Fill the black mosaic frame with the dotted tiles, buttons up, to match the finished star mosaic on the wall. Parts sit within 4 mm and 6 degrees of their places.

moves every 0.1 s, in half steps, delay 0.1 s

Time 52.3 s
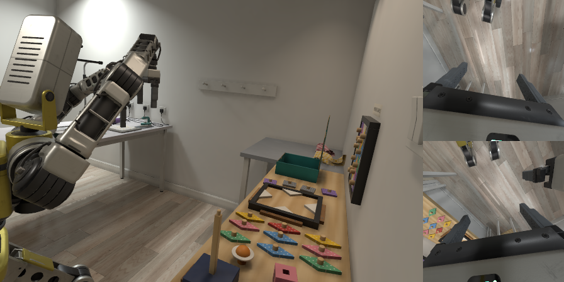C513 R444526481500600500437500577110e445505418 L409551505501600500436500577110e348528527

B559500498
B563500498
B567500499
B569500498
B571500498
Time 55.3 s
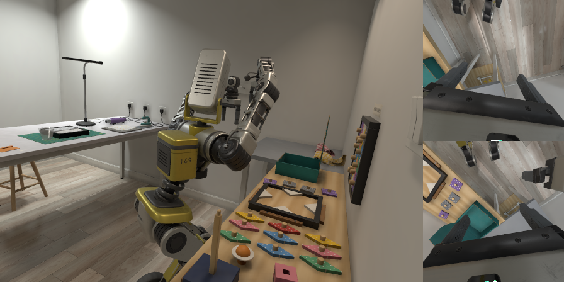C513 R564526561500600500447500585110e556505498 L532551589501600500447500585110e474528618

B506500439
B506499434
B507499429
L502500499 B507499424
R502500499 B507500421
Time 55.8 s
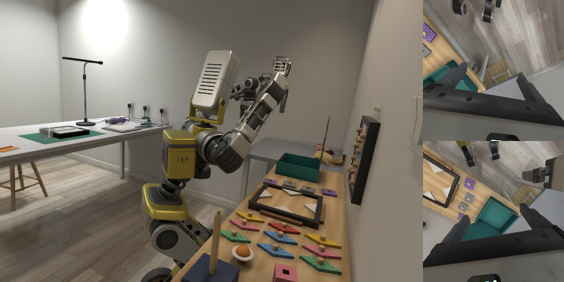C513 R580526542500600500468500595110e558505482 L555551577500600500468500595110e506528619

B508500419
L500500500500502500500 B508500418
B508499417
B508499418
B508499420
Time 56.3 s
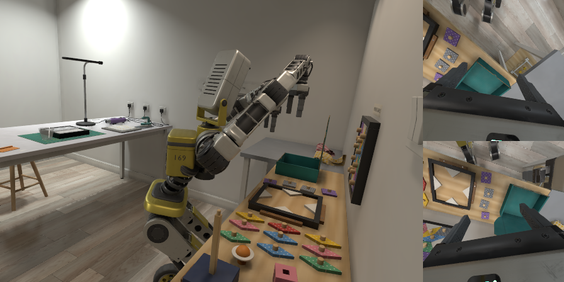C513 R593526513500600500498500600110e554505463 L580551554500600500499500600110e546528609

B507499422
B507500425
B507500430
B506500435
B505499441
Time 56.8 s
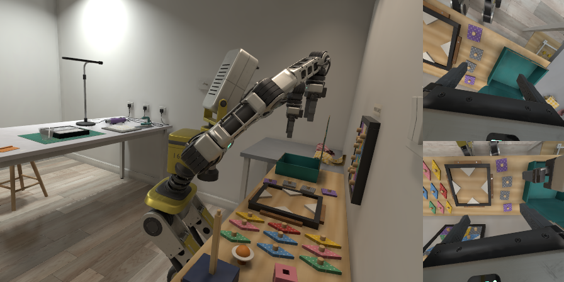C513 R597526484500600500527500596110e545505447 L596551526500600500527500596110e579528589

R498500501 B505499447
B505500455
L500500503500498500500 B504500462
B503500470
B502500479
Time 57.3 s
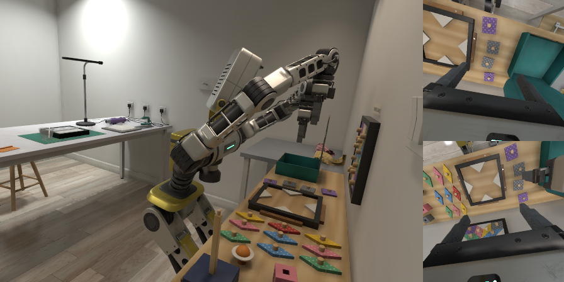C513 R595526464500600500544500590110e537505437 L602551506500600500545500590110e597528571

R501500502 B501500488
hold
hold
hold
hold
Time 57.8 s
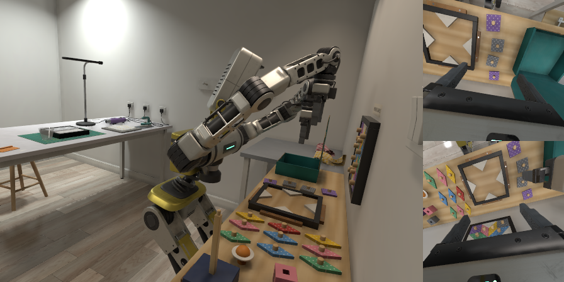C513 R594526460500600500548500588110e535505436 L603551502500600500548500588110e600528567

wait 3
R499500498500500500460
R491504492500500500460
R481510485500500500460
R467518470500500500460
R455528461500500500460
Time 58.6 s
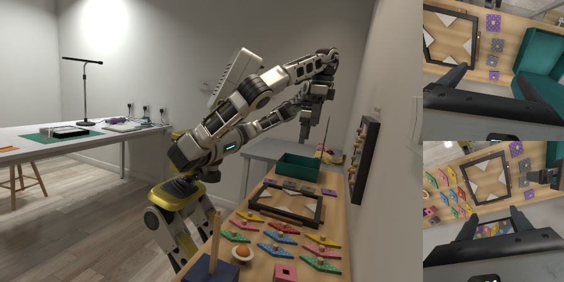C513 R591527458500600500548500588055e533504432 L603551502500600500548500588110e600528567

R446536453500500500487e444488414
R441544449500498500500e440494415
R437552448e440504415
R436556446e441514419
R439562446501498502500e442520424
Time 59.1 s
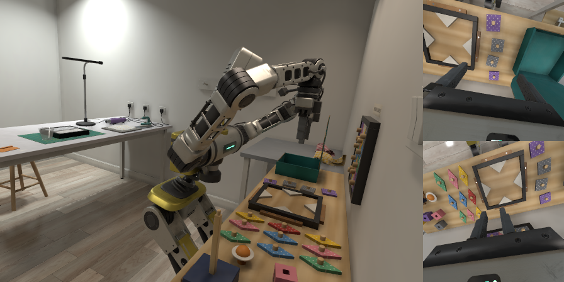C513 R576539445501600500547500588028e519502409 L603551502500600500548500588110e600528567

R439566446e441526429
R439570446e442532434
R437572448e440536438
R437574448
R439574446500498500500
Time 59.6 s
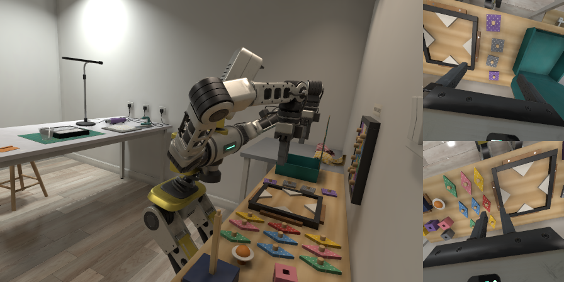C513 R559558430500600500547500588028e502509390 L603551502500600500548500588110e600528567

R439574446
R440572448
R438570449
R439566446498498501500e427560470
R439564446
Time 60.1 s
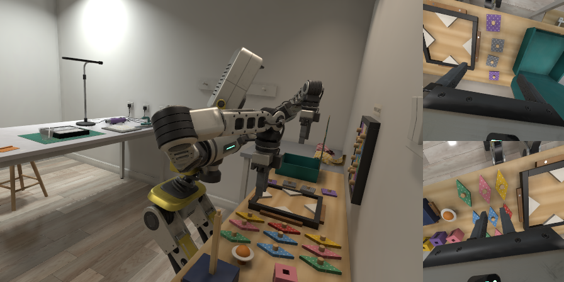C513 R543577416501600501546499589028e485525376 L603551502500600500548500588110e600528567

R440558448
R442552451
R450548458
R463540468
R476532478
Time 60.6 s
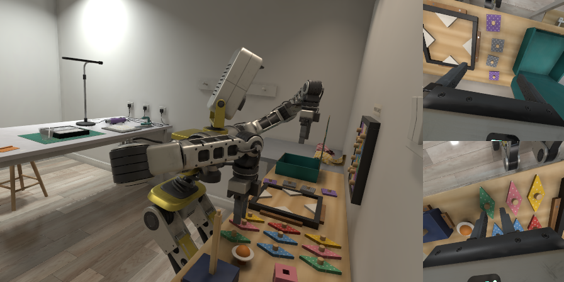C513 R528592403501600500545500589028e464545372 L603551502500600500548500588110e600528567

R489522489500498500500
R498512497
R500506500
hold
hold
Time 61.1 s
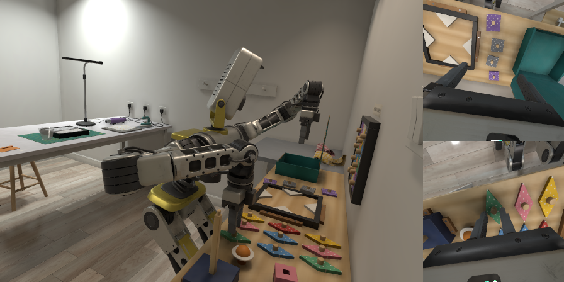C513 R526596401500600500544500590028e460551372 L603551502500600500548500588110e600528567

hold
R501508502
R501516502498502501500
R501520502
R500518500501500502500
R500512500
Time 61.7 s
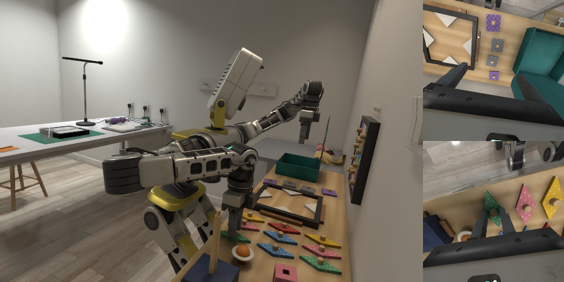C513 R526600401500600500545500589028e460551372 L603551502500600500548500588110e600528567

hold
hold
hold
R500500500500500500472 L500500500500500500460
L500500500500500500460
L500500500500500500460
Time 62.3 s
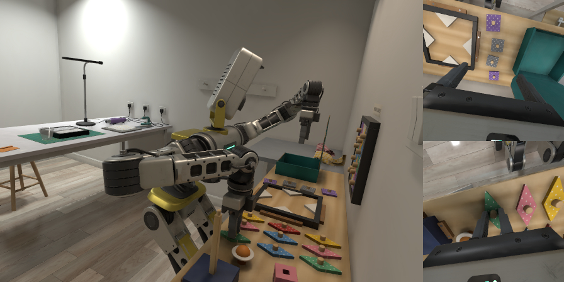C513 R526601401499600500545500589014e460551372 L603551502500600500548500588093e600528567

L500500500500500500460
L500500500500500500460
hold
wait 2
R500492500 L503506498499498498500
R500478500 L511520494499496496500e495496509
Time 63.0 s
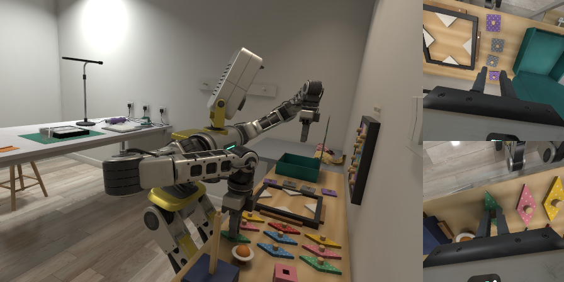C513 R526601401499600500545500589013e460551372 L603551502500600500548500588028e600528567

R504464505500498500500 L520540493497492492500e489494516
R509452511500492500500 L530560487494488489500e492500519
R520454523500486500500 L536578485495486486500e501516517
R533468533500478500500 L541590484493484485500e508530514
R541484544500472500500e561438501 L535598486493486488500e510536510
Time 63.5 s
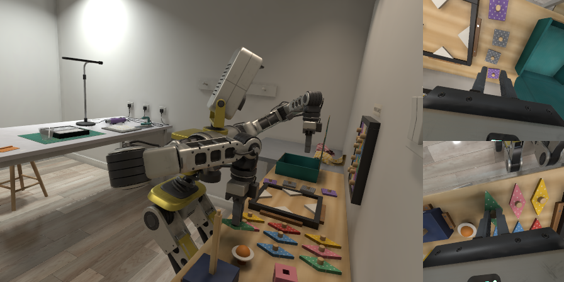C513 R528591403500600500540500592013e464545372 L609563499508600497540499592028e599529570

R546494550500468500500 L525600491494490489500e512540509
R549500553500466500500 L514594495497494492500e512542509
R550502555500464500500 L506586498
R551500554502464499500 L502568499
R551500554502464499500 L500546500
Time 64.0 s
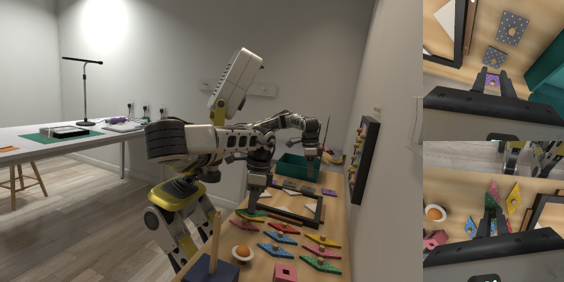C513 R540589417499600499511501599013e484530374 L615589497517598495532500595028e602539572

R549500553502464499500 L500526500
R550500555500466500500e575474526 L498512501
R550500555500466500500e576476533
R550500555500464500500e573484532
R550500552502464499500e568490533
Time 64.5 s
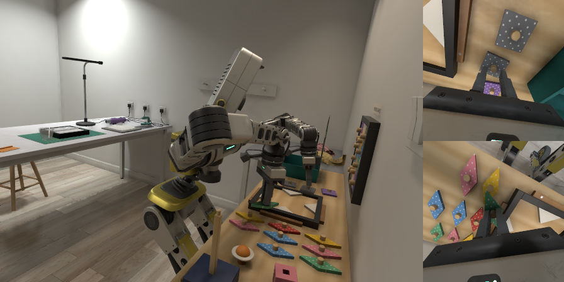C513 R554589432499600499478500598013e505523381 L615596497517598494533500595028e603542572

R550500552502466499500
R547498552500468500500
R544500547500470500500
R536504538502474499500
R525512526500482497500
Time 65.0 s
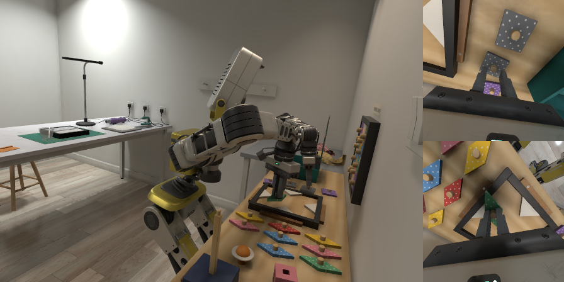C513 R567589446499600499449500586013e523522390 L615596497517598494533500595028e603542572

R514518515499490498500
R505520506500496500500
R501516502
R500510500
R500506500
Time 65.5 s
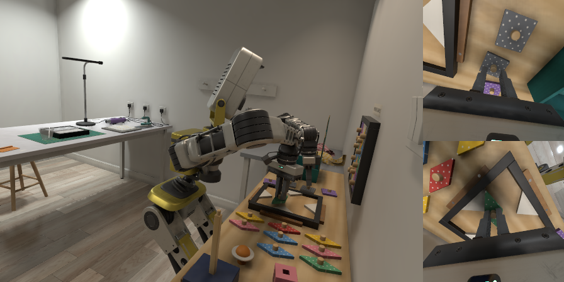C513 R571593450499600500441500581013e529524393 L615596497517598494533500595028e603542572

hold
hold
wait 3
R499502498 L500502500
R500504497 L502506499
R500506497 L502508499
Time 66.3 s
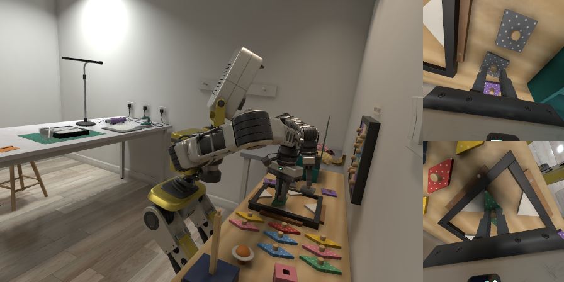C513 R570594450499600500441500581013e529525393 L615596497517598494533500595028e603542572

R499508498 L502510499
R499510498e500498503 L500512500
R502512499 L500512500
R500510500 L500510500
R500508500 L500510500
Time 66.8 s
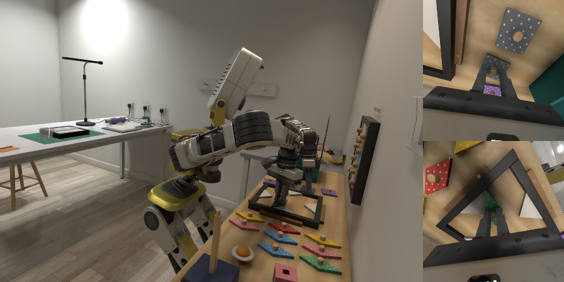C513 R571597449499600500441500581013e529525393 L615599497517598494533500595028e603543572

R500506500 L500508500
hold
hold
hold
R500502500500500500515 L500500500500500500472
hold
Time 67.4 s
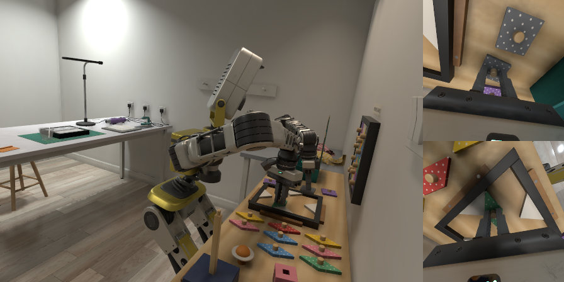C513 R571598449499600500441500581013e529526393 L615600497517598494533500595028e603544572

hold
hold
R500492500 L500492500
R500482500 L500480500
R497474492 L497464492
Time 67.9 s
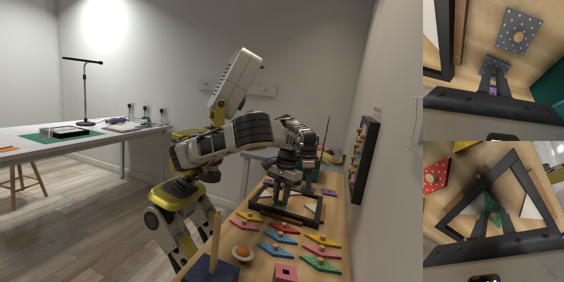C513 R570597449499600500441500581028e529525393 L615599497516598494533500595013e603544572

R493474478 L491452482
R486480455 L484454462500498500500
R479490433500502500500 L476468443e513466442
R474498414 L468482426500498500500e514464423
R470500402500502500500 L463492415500496500500
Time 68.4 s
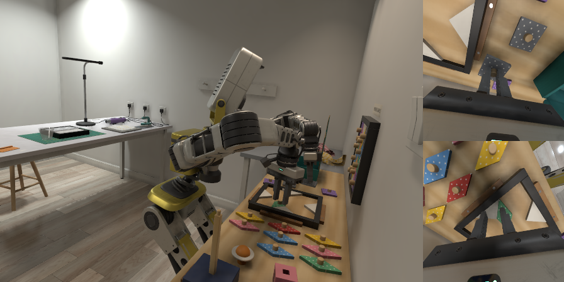C513 R567592438500600500442500581028e521525387 L611589487517598495532500595013e605538564

R468500396500502500500e415522452 L461500409
R467500394500502500500e413522459 L461502409500496500500
R468500396500502500500e416528466 L461500409
R468500396500504500500e418532472 L461500409498498501500
R468500399e427530480 L461500409497496500500
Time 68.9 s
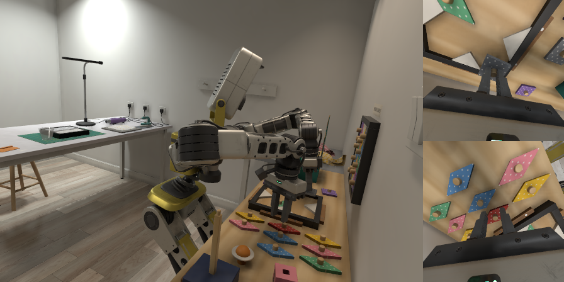C513 R558592410500600501443499582028e498532374 L600589463517599496528499596013e607531538

R469500408497502500500 L461500409499496498500
R477504427 L463500412
R484512447 L466500420500498500500
R491518469 L474504437
R497520487 L481512456497498500500
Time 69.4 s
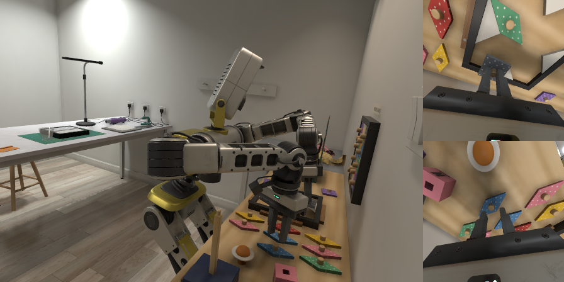C513 R552594390500600500444500583028e483539370 L590589440517598496526499597013e602531513

R502514499 L489516476
L494518489e496504488
R498502501 L500516497e498500494
L501510502
R500500500 L501506502
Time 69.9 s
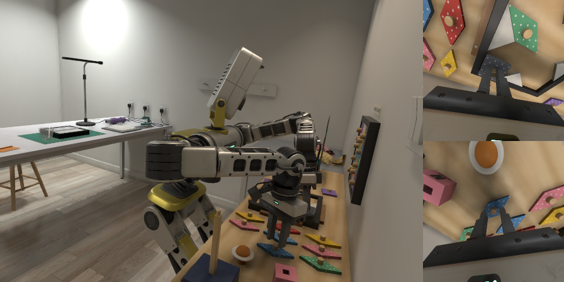C513 R552596389500600500444500583028e482541370 L588593435517598495525500597013e599532507

L500504500
hold
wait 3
R501502502 L500500500
R501506502500502500500 L500502500
R501508502 L498506501501498502500
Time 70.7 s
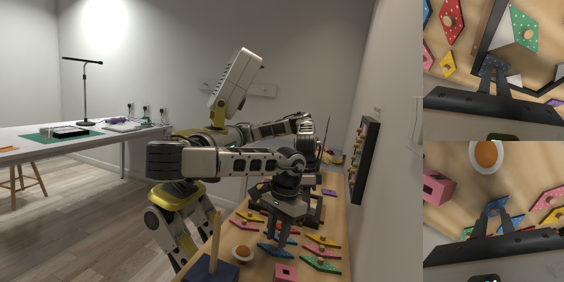C513 R552596389500600500444500583028e482541370 L588594435517598495525500597013e599533507

R501510502 L498510501
R500512500 L499512498500500500500
R500512500 L500512497
R500510500 L500510497
R500510500 L502508499
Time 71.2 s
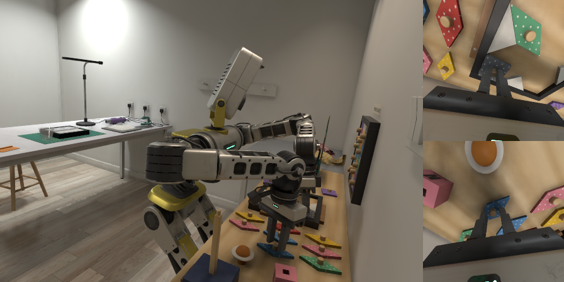C513 R552599389500600500445500584028e483542370 L588596435517598496524500597013e600534506

R500508500 L500506500
hold
hold
hold
R500500500501500502472 L500502500500500500515
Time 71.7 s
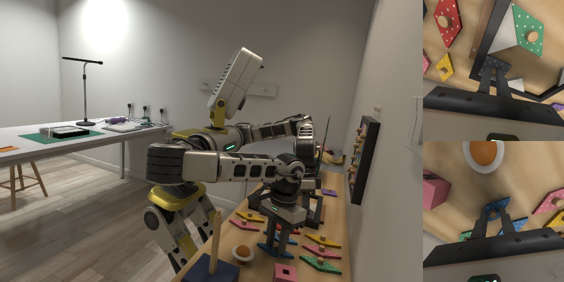C513 R552600389500600500445500584028e483542370 L588597435517598496524500597013e600535506

hold
hold
hold
R500492500 L500494500
R500480500 L500482500
R502464503499504498500 L505474506500498497500
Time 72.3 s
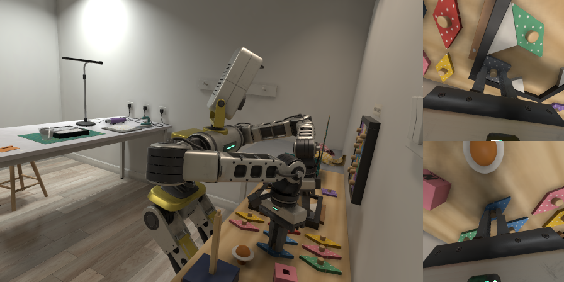C513 R552600389499600500445499584013e483542370 L588597435517598496524500597028e600535506

R507452512500508500500 L516474518500494497500
R512454526500516500500e516472508 L530480535501490494500
R520468540500524500500e527468509 L547490555501486492500
R525484552500530500500e539472511 L558498569500480487500
R529494558500534500500e544474511 L568498579499478486500
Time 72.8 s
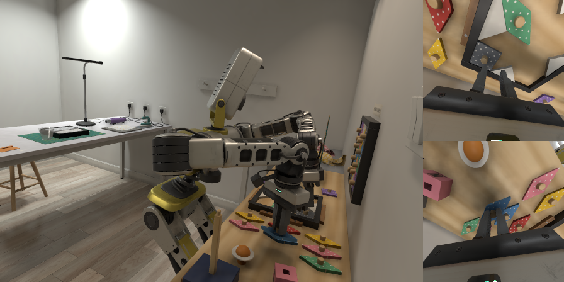C513 R555590394500600500455500589013e487536371 L594592442521598498518499598028e602531513

R529498561500536500500e549474515 L570498585502476486500
R530500562502538499500e552474518 L571498586502476486500
R530500562502538499500 L571500586501476484500
R532500561500538500500 L571500586501476484500e504494575
R532500561500538500500 L571498586501476484500e501496570
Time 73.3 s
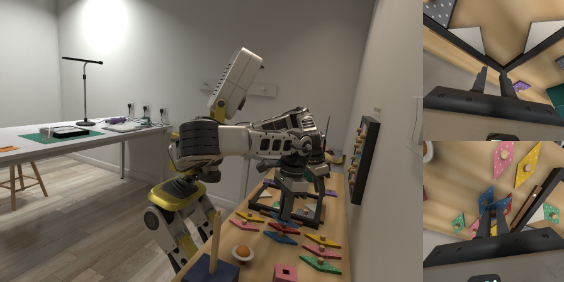C513 R563589411500600500487500599013e500529376 L613592464534594504496498600028e606529533

R532500561500538500500 L571498586502476486500e500502568
R532500561502538499500 L566498583502478486500e499506564
R530500562502538499500 L561498576502480486500e495508556
R530500562500538500500 L549502561501482489500e496508544
R532500561500538500500 L536510543500488493500e499512528
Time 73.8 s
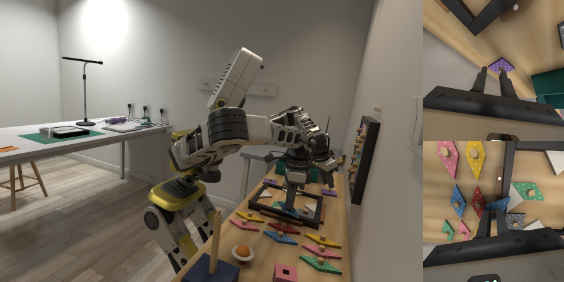C513 R571589428500600500523500597013e515523384 L631591487545588513475499597028e605530551

R529500558500536500500 L521516524501494494500e501508514
R526500553502534499500 L509518511
R523504543502528499500 L501514502500498500500
R516512531500518500500
R509518518500510500500 L499502498500500500500
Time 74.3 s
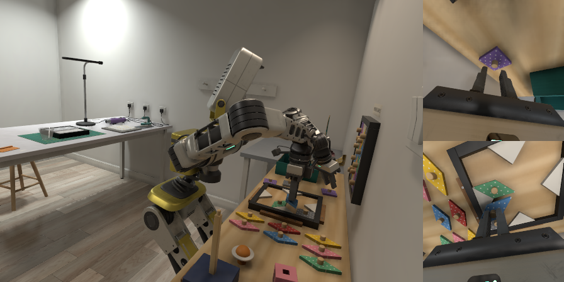C513 R579589442500600500552500585013e526519395 L637595493547587516468500595028e606532555

R503518508
R500516500
R499512498
R500506500
R500502500
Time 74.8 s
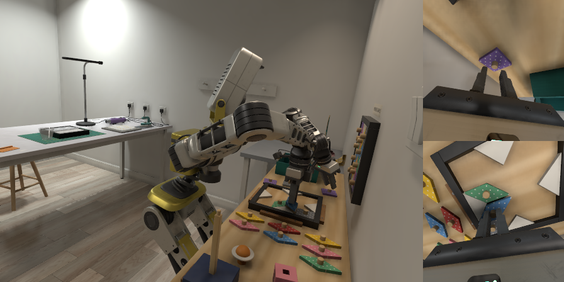C513 R580594445500600500556500583013e529520397 L636595493547587516468500595028e606532555

hold
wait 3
R500502500 L500502500
R502504499500502500500 L501506502
R502506499 L501508502
R500508500 L500510500
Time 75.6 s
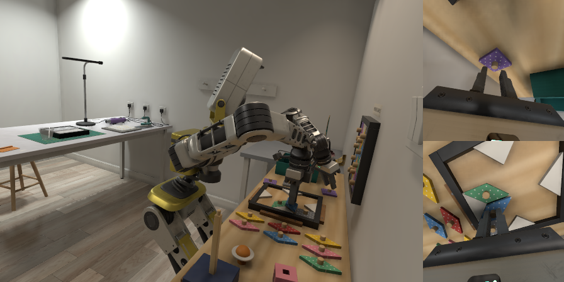C513 R580594445500600500556500583013e529521397 L637595493547587516468500595028e606532555

R500510500e501496504 L500512500
R499510498e500496503 L500512500
R499508498 L500510500
R499510498 L500510500
L500508500
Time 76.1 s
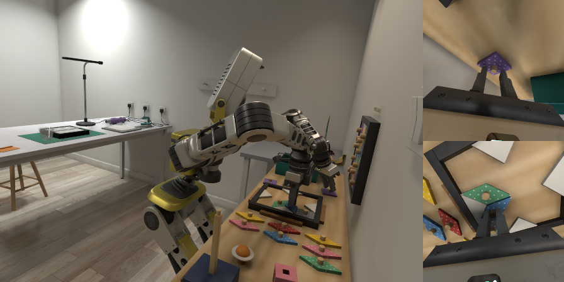C513 R580597445500600500557500583013e530521397 L637598494547587516468500595028e606534555

R500502500
hold
hold
R500502500500500500515 L500500500500500500472
hold
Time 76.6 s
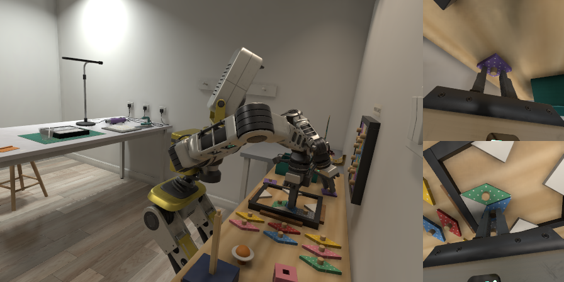C513 R580597444500600500557500582016e530521397 L637599493547587516468500595023e606534555

R500500500
hold
R500492500 L500492500
R500482500 L500480500
R503476490499500498500 L496464495
R506474475496498495500 L486452488500502500500
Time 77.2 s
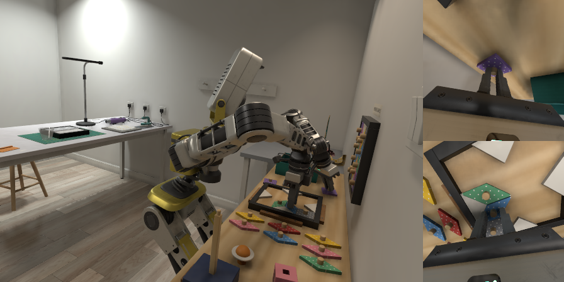C513 R580596445500600500557500582028e529521397 L637597494547587516468500595012e606534555

R512480453495496491500 L471454475501504502500
R518490428493492488500 L455468461500506500500e494472466
R525498408489490483500 L442484451500508500500
R528500395487490480500 L435494444500508500500
R528500392487490480500e455512464 L429498441500508500500
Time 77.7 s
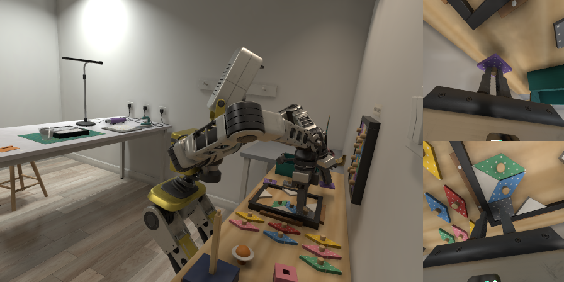C513 R584592429510599495552499585028e522521391 L627588486548587514473500596012e605527549

R526500399489490483500e458512469 L428500439500508500500
R521502419491492485500 L433500443500508500500
R516510442494494489500 L440500448500508500500
R510516467495496494500 L450504458498508501500e488490451
R505518486498500497500 L464514470
